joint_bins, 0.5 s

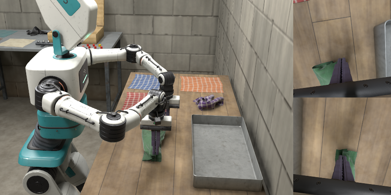R joints 82 36 -87 100 84 -89 -21, 461 -146 39, 0 1 -100, -100 10 0, 2. L joints 90 19 -99 80 92 -82 -34, 512 73 35, 0 0 -100, 100 -9 0, 2. Torso joints 333. Base. Camera 432 -1441 876, -1 91 -41, 100 1 0

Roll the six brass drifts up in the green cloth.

126 127 127 123 126 130 125 0 124 123 128 116 127 129 121 9 128 128 128 128
